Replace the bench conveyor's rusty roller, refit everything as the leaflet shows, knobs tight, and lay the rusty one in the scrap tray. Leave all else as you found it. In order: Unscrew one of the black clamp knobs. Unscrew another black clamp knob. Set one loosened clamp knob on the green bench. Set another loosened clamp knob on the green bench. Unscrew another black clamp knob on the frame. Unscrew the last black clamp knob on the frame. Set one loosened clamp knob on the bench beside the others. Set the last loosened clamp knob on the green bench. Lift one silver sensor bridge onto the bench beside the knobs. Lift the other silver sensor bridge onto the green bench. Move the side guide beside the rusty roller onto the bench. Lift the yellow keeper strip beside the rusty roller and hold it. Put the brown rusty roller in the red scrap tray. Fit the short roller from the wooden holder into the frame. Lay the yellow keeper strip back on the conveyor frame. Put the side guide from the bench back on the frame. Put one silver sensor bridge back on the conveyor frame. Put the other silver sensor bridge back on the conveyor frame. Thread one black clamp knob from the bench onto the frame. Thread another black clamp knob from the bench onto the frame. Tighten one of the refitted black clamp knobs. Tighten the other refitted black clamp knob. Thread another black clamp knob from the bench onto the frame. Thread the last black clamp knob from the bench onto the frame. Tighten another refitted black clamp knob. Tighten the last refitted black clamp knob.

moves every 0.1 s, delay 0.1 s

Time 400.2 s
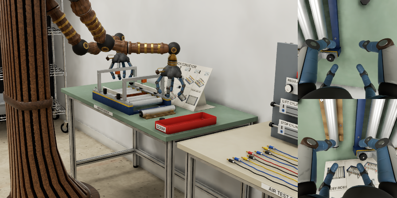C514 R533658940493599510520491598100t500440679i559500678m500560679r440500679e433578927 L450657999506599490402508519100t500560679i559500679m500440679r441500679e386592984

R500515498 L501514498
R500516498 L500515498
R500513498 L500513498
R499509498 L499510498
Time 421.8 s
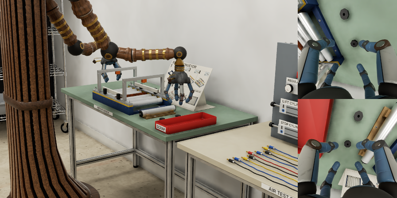C514 R545661900500600500485500599080t500450679i549500679m500550679r450500679e441587909 L432661999521593469418534546113t500567683i574500684m500434683r428500684e377594993

Lt500526495i542500478r457500478
Lt500512497i521500485m500488497r479500486
Li512500491r489500491
hold
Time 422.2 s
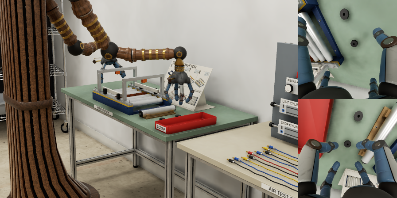C514 R545661900500600500485500599080t500450679i549500679m500550679r450500679e441587909 L432661999521593469418534546195t500608679i640500662m500391679r359500662e377594993

hold
Rt500497501i505500502m500503501r495500501
Rt500483504i521500504m500517504r479500504
Rt500463505i558500500m500538505r442500500
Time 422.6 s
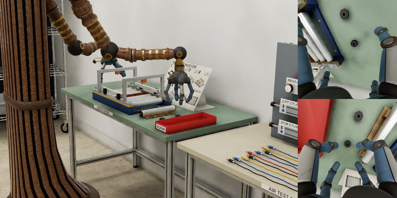C514 R545661900500600500485500599081t500450679i550500679m500550679r450500679e441587909 L432661999521593469418534546195t500610679i646500657m500390679r354500658e377594993

Rt500452501i575500488m500551500r425500489
Rt500457496i567500480m500544496r433500480
Rt500475495i543500478r457500478
Rt500489497i521500486
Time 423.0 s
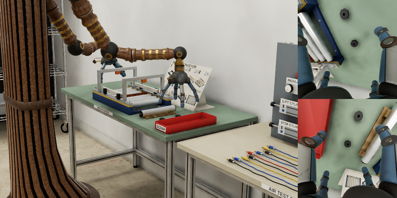C514 R545661900500600500485500599179t500401682i623500673m500599682r377500674e441587909 L432661999521593469418534546195t500610679i646500657m500390679r354500658e377594993

Ri511500491r489500491
Rt500499499
hold
R496494501500499500500t500507500m500494500 L498494497501502499500t500493500m500506500
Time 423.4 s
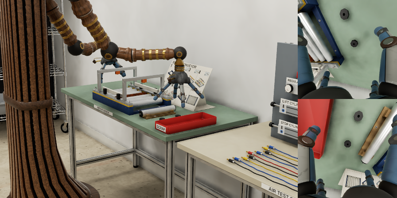C514 R545661900500600500485500599196t500390679i645500658m500610679r355500658e441587909 L432661999521593469418534546195t500610679i646500657m500390679r354500658e377594993

R488485504500496500500t500513500m500489500 L495484494502505499500t500488500m500511500
R480476508500492500500t500512500m500489499 L491474492504508499500t500488500m500511500e499504492
R475469511500489500500t500509500m500490499 L488466490505511499500t500491500m500511500e498505490
R478472510500490500500t500506500m500490500 L490468493505510499500t500494500m500511500e491504499
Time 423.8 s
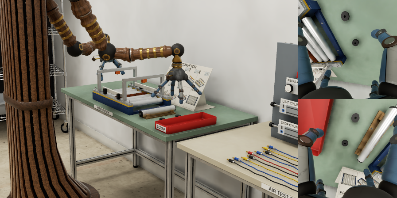C514 R540655902500600500478500598178t500402679i646500658m500599679r354500658e435589910 L431654999520594471422533553179t500599679i646500658m500401679r354500658e376596990

R486483506500494501500t500505500m500488500 L494479499503506499500t500495500m500511500e481503511
R493492503t500505500m500488500 L497490499501503500500t500495500m500511500e476503517
R496495502500498501500t500506500m500489500 L497496496499502500500t500493500m500511500e474504516
R496494502t500507500m500488500 L498494496500502499500t500493500m500511500e477502516
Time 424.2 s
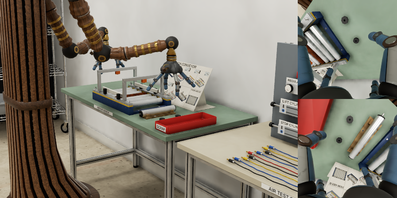C514 R533646906501600500468500595158t500409679i646500657m500586679r354500658e430591910 L427644999517595475428530563158t500591679i646500658m500413679r354500657e367598992

R494494501500498501500t500508500m500488500 L497493496500502499500t500492500m500511500e478501515
R494494501t500508500m500488500 L496493495500502499500t500492500m500511500e480500514
R495494501501498500500t500508500m500488500 L496493496500502499500t500492500m500511500e485499511
R495493501501497500500t500508500m500488500 L497493497500502500500t500492500m500512500e489498510
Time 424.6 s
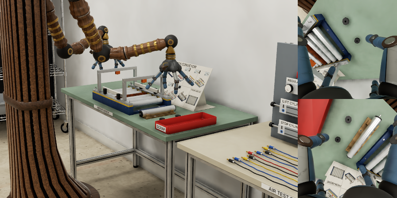C514 R531644907500600500466500594135t500418679i646500657m500572679r354500658e429592911 L427642999517595475431529566136t500582679i646500658m500426679r354500657e357600997

R495494500500498500500t500508500m500488500 L498493497501502500500t500492500m500512500e490498510
R495494501500498500500t500508500m500488500 L498492497501502499500t500492500m500512500e490498509
R495494502500498500500t500510500m500488500 L498492497500502499500t500490500m500513500e490497510
R495493502500498500500t500512500m500488500 L497493497500503500500t500489500m500513500e490497511
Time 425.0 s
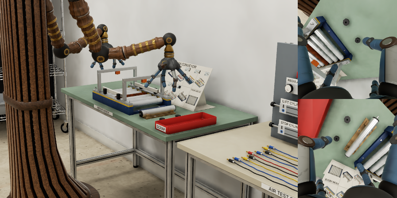C514 R529641908500600500462500592108t500429679i646500657m500557679r354500658e427592910 L425639999516596476433529569109t500570679i646500658m500442679r354500657e350599999

R492490502500497501500t500512500m500489500 L497489496501504500500t500488500m500512500e485496514
R489487503500496501500t500512500m500495500 L496484494502504499500t500488500m500506500e479495517
R488485505500495500500t500513500m500496500 L495482492503505499500t500488500m500505500e478493518
R487485505500494500500t500513500 L495482492502506500500t500487500e480492519
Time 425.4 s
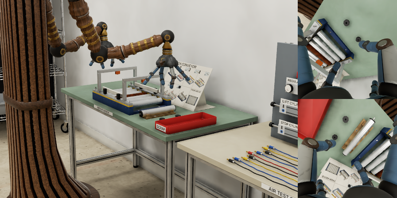C514 R525636910500600500457500590082t500445679i646500657m500546679r354500658e424593910 L424634999515596478437527573082t500556679i646500658m500454679r354500657e341598999

R486484506500494500500t500506498i499500501m500489497r501500501e494498506 L496483490502506500500t500497499m500507498e483491518
R480480514501493500500t500502500i501500500m500499500r500500499e487491520 L504483479504506501500t500488496i497500503m500520493r505500505e486492515
R472478523501493501500t500504499m500496499e478483533 L513484467506506503500t500497500i500501500m500499500r499500500e492493513
R470485531500495501500t500514496i495500504m500486494r503500502e472477540 L520491462506503504500t500492499i498500501m500506498r503500502e502495508
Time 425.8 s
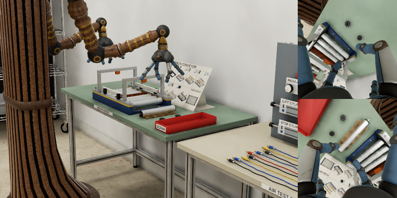C514 R519629914501600500449500586067t500453678i646500658m500539678r354500658e420592914 L424627999513598482443522579065t500547678i646500658m500462677r355500658e335596999

R471494537499497501500t500501501i499500500m500503501r497500497e468472543 L524497461505501504500t500502502i501500499m500489503r498500498e510497503
R471499540t500498501r497500497e467467543 L525500461505501504500r497500497e515498503
R472501540r493500494e467463542 L524500463505500503500r495500496e516497504
R474501537i502500499r494500495e470463536 L522500466504500503500r495500496e515496504
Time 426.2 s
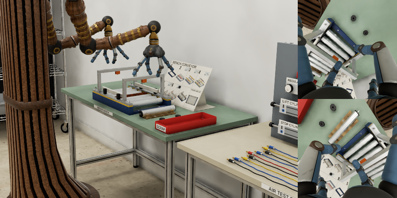C514 R506625930500600501444499583062t500458678i644500659m500539678r360500663e405581931 L433625999506599491445511583063t500543678i645500658m500460678r358500661e338595999

R476500533i500500501r496500497e475473524 L519500469504500502500r497500497e516495505
R480500527i501500500r497500497e481486511 L515500474504500502500r499500499e514495506
R484500521e487493505 L512500479503500502500r499500499e512495506
R489500515 L510499484r497500497e510495504
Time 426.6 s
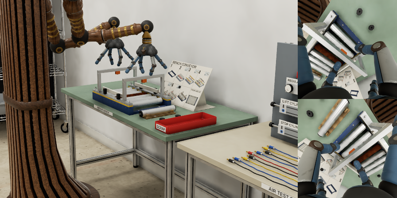C514 R495626947500600500444500583067t500457679i646500657m500543679r355500659e391569942 L442626999501600499444501583067t500544679i646500658m500457678r356500659e346592999

R492500511i499500500 L507500488501501500500r497500497e508497503
L503499493
L500499497500500500500
hold
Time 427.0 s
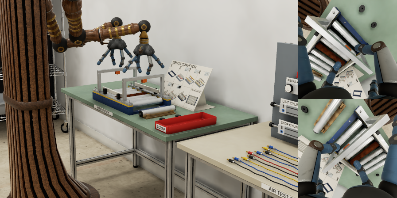C514 R492626951500600500444500583067t500457678i645500658m500543679r354500657e389569943 L445626999500600500445500583067t500544679i646500658m500457678r356500659e348592999

L500499499
hold
hold
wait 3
R500505498t500504500m500495500 L499505499t500495500m500504500r498500498e499498503
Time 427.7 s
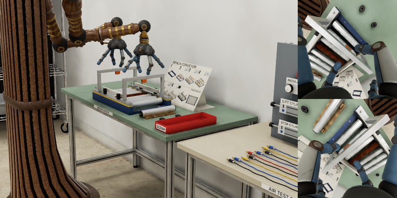C514 R492626951500600500444500583067t500457678i646500657m500543679r354500657e389568943 L445626999500600500445500583067t500544679i646500658m500457678r356500659e348592999

R500511498 L499511499e496497505
R500513499t500504501m500494500 L500511498t500495500m500504500e496497505
R499511499t500504501m500494500 L500510498t500495500m500504500e497496506
R499510498t500505500m500494500 L499509498t500495500m500504500e497496507
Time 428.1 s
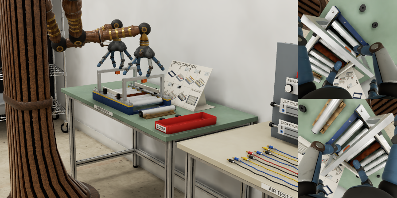C514 R492631951500600500444500583058t500461679i646500657m500538679r354500657e389570942 L445631999500600500445500583058t500538679i646500658m500460678r357500660e346591999

R500508498t500506500m500494500 L499507499t500495500m500504500e498496507
R500506498t500506500m500494500 L500504499t500495500m500504500e499495508
R500504498t500505500m500494500 L500503498t500495500m500504500e499494508
Rt500506500m500494500 Lt500495500m500504500e500496505
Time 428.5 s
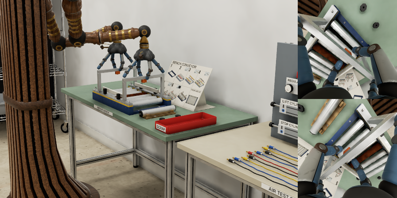C514 R492634951500600500444500583044t500468679i646500657m500531679r354500657e389571941 L445634999500600500445500583047t500532679i646500658m500465679r357500660e344590999

Rt500506500m500494500 Lt500495500m500504500
Rt500506500m500494500 L499499499t500495500m500504500
Rt500506500m500494500 Lt500495500m500504500
Rt500506500m500494500 Lt500495500m500504500
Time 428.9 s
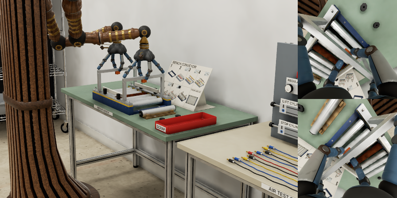C514 R492635951500600500444500583030t500475679i646500657m500525679r354500657e389571940 L445634999500600500445500583037t500526679i646500658m500470679r357500660e344589999

Rt500506499m500494499 Lt500495500m500504500
Rt500506499m500493499 Lt500495500m500505500
Rt500505500m500494500 Lt500495500m500505500
Rt500504500m500499499 Lt500495500m500505500
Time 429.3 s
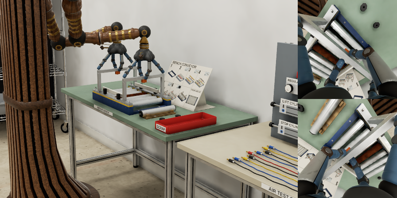C514 R492635951500600500444500583018t500482679i646500657m500519680r354500657e389571940 L445634999500600500445500583026t500520679i646500658m500474679r357500660e344589999

Rt500510494i499500501m500482489r503500503 Lt500495500m500505500
Rt500522484i497500503m500465474r507500506 Lt500499500m500505500
Rt500530476i494500505m500454462 Lm500505500
Rt500529478i492500506m500456464r508500506 Lt500493496m500508495
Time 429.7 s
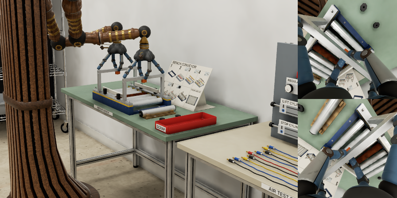C514 R492635951500600500444500583014t500484678i644500659m500517678r356500659e389571940 L445634999500600500445500583018t500517680i646500658m500479679r357500660e344589999

Ri492500506r508500506 Lt500479487i495500504m500524484r501500500
Ri492500506 Lt500468478i493500506m500538470r504500504
Lt500467476i492500506m500542466r508500506
R499498498 Li492500506r509500507
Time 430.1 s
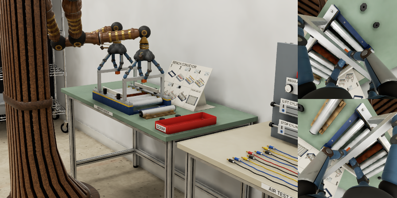C514 R492635951500600500444500583013t500484677i642500660m500517678r357500660e389571940 L445635999500600500445500583013t500514678i642500661m500481678r358500661e344589999

L500497498t500469477r508500506
R499498499 Li492500506
hold
hold
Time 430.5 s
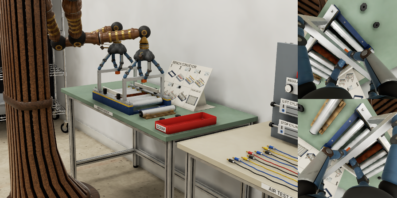C514 R492635951500600500444500583013t500484677i642500660m500517678r357500660e389571940 L445634999500600500445500583013t500513678i641500661m500481678r359500662e344589999

hold
R499494498 L499494498e502495506
R500490498 L499490498e502491511
R500488498 L499489499e502490513
R499488498 L500489498e503490513
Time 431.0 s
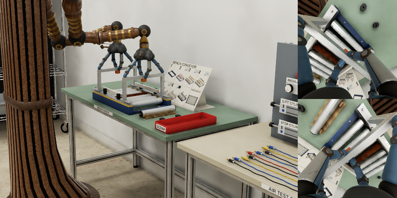C514 R492633951500600500444500583013t500484677i642500660m500517678r357500660e389571941 L445633999500600500445500583013t500513678i641500661m500481678r359500662e344587999

R499487498 L500487499e503489513
R501485497 L499486499e502488513
R504481493 L498482501e501483518
R507479487e510485512 L495479505e498478524
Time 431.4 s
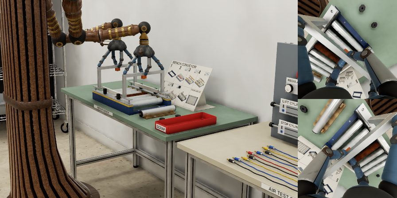C514 R493626950500600500444500583013t500484677i642500660m500517678r357500660e390568943 L445627999500600500445500583013t500513678i641500661m500481678r359500662e344581999

R516486475e517484514 L487484517e487469532
R524495463e527495506 L479492529e475461538
R527499457e532504498 L474496537e470465532
R527500456e534506495 L473497539e470479517
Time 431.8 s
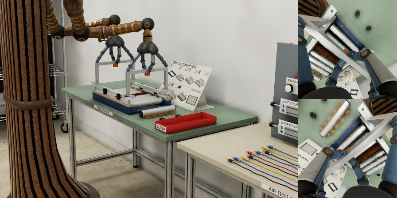C514 R501622938500600500444500583013t500484677i642500660m500517678r357500660e400566945 L438622999500600501445500583013t500513678i641500661m500481678r359500662e334567999

R528499455e535506493 L472498539e471489508
R528499455e536506492 L472499538e473491505
R528500456e536505491 L472499539
R528500457e536504489 L472499539
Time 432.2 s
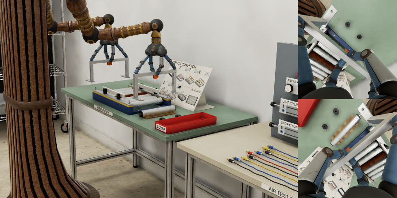C514 R514623919499600500444499583013t500484677i642500660m500517678r357500660e416568941 L426623999500600500445500583013t500513678i641500661m500481678r359500662e321563999

R527500457e536503488 L473501538
R526504458e534503487 L475507536
R521518466e525507485 L482521525
R515532476e513511485 L489533514
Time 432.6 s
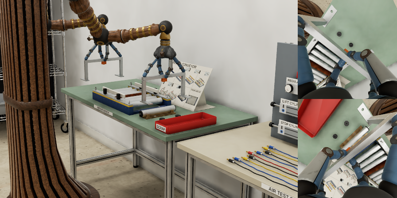C514 R524624902499600500444499583013t500484677i642500660m500517678r357500660e428569937 L416625999500600499445501583013t500513678i641500661m500481678r359500662e313561999

R507539487e502513487 L495538504
R501539496e494518485 L498536500
R498534500 L499530498
R498528500 L499524497e507516489
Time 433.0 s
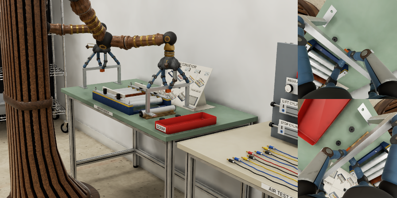C514 R529643896499600500444499583013t500484677i642500660m500517678r357500660e430578928 L413643999500600499445501583013t500514678i641500661m500481678r359500662e312567999

R499520499 L500517498e507514490
R499514498 L500511498
R499506499 L500504498
hold
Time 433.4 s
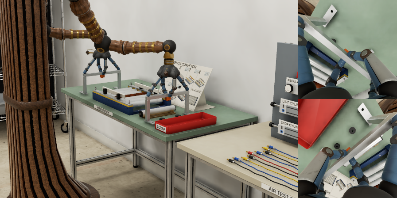C514 R528651896499600500444500583013t500484677i642500660m500517678r357500660e429579927 L413651999500600500445500583013t500513678i641500661m500481678r359500662e313571999

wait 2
R500498499
hold
R500499499
R500499499
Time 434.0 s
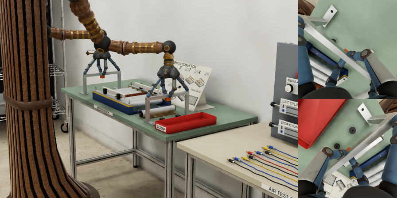C514 R528651896500600500444500583013t500484677i642500660m500517678r357500660e429580927 L413651999500600500445500583013t500513678i641500661m500481678r359500662e313571999

hold
hold
R500500499t500522485i495500504m499465475r505500504 L499499499t500477484i495500504m500534476r505500504
R500500499500500499500t500508495i498500502m500487493r502500502 L499499499501500500500t500492495i498500502m500513493r502500502
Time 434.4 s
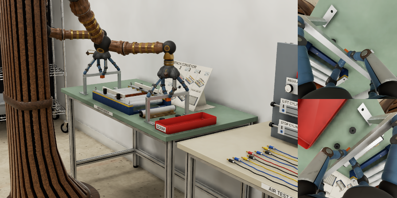C514 R529652896500600500444500583013t500484677i642500660m500517678r357500660e429580927 L413651999500600500445500583013t500514678i641500661m500481678r359500662e313571999

R499499498t500499500i501500500m500501500r501500500 Lt500501500i499500500m500499500r501500500
Rt500499500i499500500m500501500r500501500 L500497498500500500500t500501500i500499500m500499500r501500500
Rt500499499i500500499m500502499r500501500 L500498498t500501500i500499500m500498500
R500499499t500499499i501500499m500502499 L500497498t500501499m500498499r499500500
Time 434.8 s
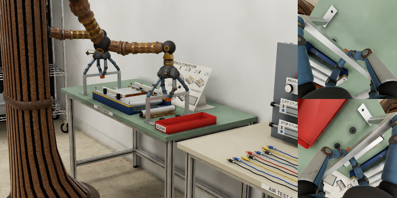C514 R529651896500600500444500583018t500482678i642500660m500519679r357500660e429580926 L413651999500600500445500583018t500517679i642500661m500479679r360500662e313571999

R500495499t500495500i501500500m500506500 L500486498t500507499i501500500m500495499r498500499
R499491499t500486500i502500499m500512500r499499499 L500473497500499500500t500515499i502501498m500489500r497500498
R499488498t500482501m500516501r498499498 L503466487500495500500t500521500i503501497m500484501r497500497
R500486498t500484501i501500499m500515500r497499498 L507467474500490500500t500517500m500484501r497500497
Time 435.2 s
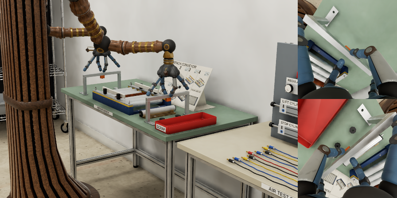C514 R529649896501600500444501583035t500473678i644500659m500527678r357500660e429580927 L413643999500600500443500582035t500527678i643500660m500472678r357500661e312569999

R500486499i501500499r498500498 L511480458500485500500t500509501i503500498m500490501
R500487498500501501500i501500499e506492506 L515493446499480501500m500496501r498500498
R500488498500504501500 L517500441499478501500
R500489499500506500500 L517501441500478500500e519522482
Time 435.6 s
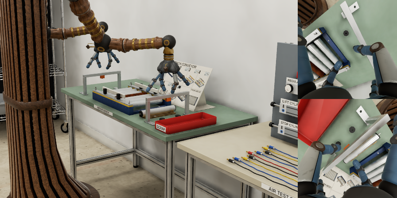C514 R529643896500600500446500584059t500460679i645500658m500539678r355500658e430578928 L419636999500600500424500565060t500540679i646500657m500460679r355500658e315575999

R499490499500508500500 L517500441500479500500e518510493
R499491499500511500500 L516500441500479500500e520500502
R500493499500512500500 L516500441499478500500e523496506
R500496499500512500500 L516500441499478500500e527497506
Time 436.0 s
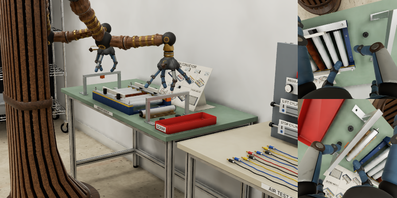C514 R529639896500600500461500592060t500460679i645500658m500539678r354500657e431574932 L427637999500600501405500531060t500540679i646500658m500460679r355500658e325580999

R500497499500511500500 L516500442499479500500e531498504
R500497498500511500500 L516500442499479500500e534498501
R499497498500511500500 L516500441499478500500e536499498
R499497499500511500500 L516500442499478500500e538502494
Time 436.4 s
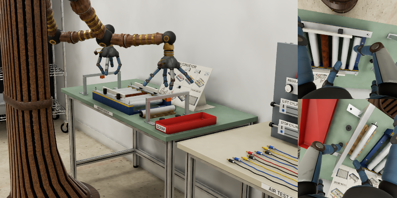C514 R529637896500600500476500597060t500460679i645500658m500539678r354500657e431571934 L434637998500600501400500501060t500540679i646500658m500460679r355500658e335580999

R500498499500512500500 L515502444499479499500e537505490
R500499499500512501500 L514505447499479499500e535503489
R499498499500511501500 L511515458499479500500e524509483
R499498499500511500500 L508525471499481499500e509517476
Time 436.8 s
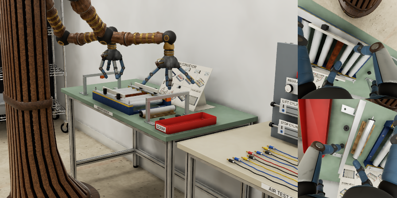C514 R529637896500600500494500600060t500460679i645500658m500539678r354500657e433568936 L440639974499600501405500468060t500540679i646500658m500460679r355500658e351581999

R499499499500511500500 L503529485499485499500e497518479
R499498499500511500500 L500526495500488499500e493513486
R499499500500512500500 L499521499500492499500
R499499500500511500500 L499515501500495499500
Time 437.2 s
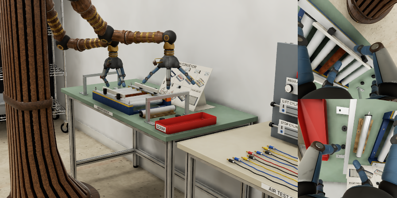C514 R529637896500600500512500599060t500460679i645500658m500539678r354500657e434566938 L442651968499600500415500447060t500540679i646500658m500460679r355500658e353588999

R499499499500506500500 L499507500
hold
L499499499500500500500
hold
hold
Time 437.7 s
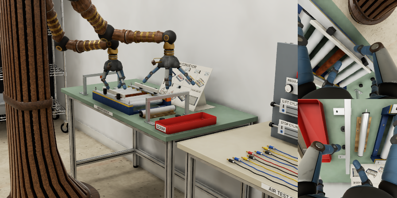C514 R529637896500600500520500598060t500460679i645500658m500539678r354500657e434564939 L442654968500600500417500445060t500540679i646500658m500460679r355500658e351590999

hold
R499500500 L500500500
L500500501
L499500500
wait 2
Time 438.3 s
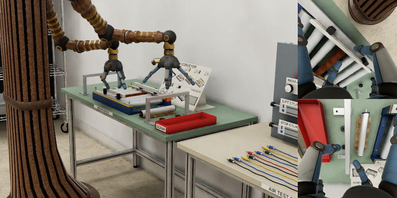C514 R529637896500600500520500598060t500460679i645500658m500539678r354500657e434564939 L442655969500600500417500445060t500540679i646500658m500460679r355500658e351590999

R499499499
L499502499t500495500m500506500
L499508499
L500511500t500495500m500506500
L500510500t500495500m500506499
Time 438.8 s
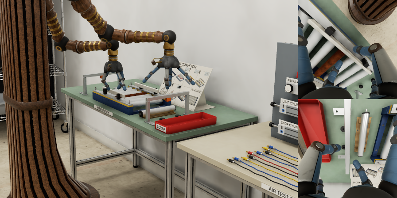C514 R529637896500600500520500598060t500460679i645500658m500539678r354500657e434564939 L442657968500600500417500445051t500535679i646500658m500465679r355500658e350590999

L499509499t500495500m500506500
L499508499t500495500m500506500
L499506499t500495500m500505500
L499504499t500495500m500506500
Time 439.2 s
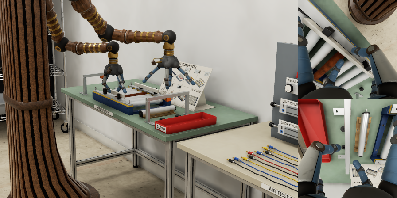C514 R529637896500600500520500598060t500460679i645500658m500539678r354500657e434564939 L442662969500600500417500445037t500529679i646500658m500472679r355500658e350591999

L499503499t500495500m500506500
Lt500495500m500506500
Lt500495500m500506499
Lt500495500m500506500
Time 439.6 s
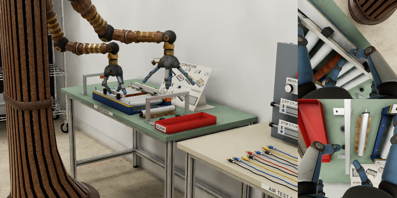C514 R529637896500600500520500598060t500460679i645500658m500539678r354500657e434564939 L442662969500600500417500445026t500523679i646500658m500478679r355500658e350591999

Lt500495500m500506500
L500499499t500495500m500505500
Lt500495500m500506500
Rt500493503i497500503m500508503r503500503 Lt500495500m500506500
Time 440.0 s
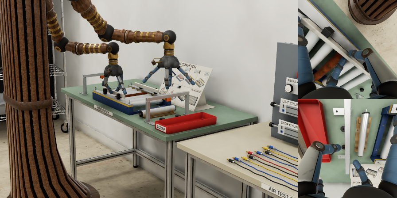C514 R529637896500600500520500598060t500460679i645500658m500539678r354500657e434564939 L442662969500600500417500445014t500517679i646500658m500484679r355500658e350591999

Rt500473506i487500510m500528506r513500510 Lt500500499m500506499
Rt500450504i474500517m500552504r526500517
Rt500441498i469500518m500559498r531500518 Lt500495497i499500501m500506496r502500502
Rt500460495i476500512m500545494r524500512 Li496500503m500505497r505500504
